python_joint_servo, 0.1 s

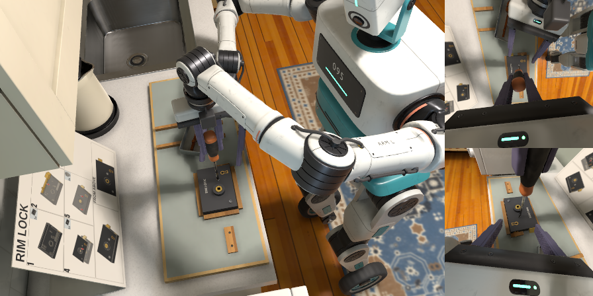R joints 65 53 -72 128 -114 53 15, 442 -45 982, 36 60 -71, 86 -51 0, 90. L joints 113 7 -94 75 -68 96 -28, 466 -5 1112, 1 2 -100, -100 10 -1, 28. Torso joints 392. Base. Camera 565 574 1932, -12 -56 -82, -94 34 -9
right.servo_j([1.128, 0.927, -1.259, 2.229, -1.998, 0.930, 0.268])
right.gripper.move(0.090)
left.servo_j([1.978, 0.128, -1.643, 1.315, -1.189, 1.668, -0.482])
left.gripper.move(0.028)
torso.move(0.392)
base.move(0.000, 0.000, 0.000)

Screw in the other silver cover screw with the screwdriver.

left.servo_j([1.993, 0.124, -1.650, 1.298, -1.164, 1.671, -0.321])
left.gripper.move(0.000)
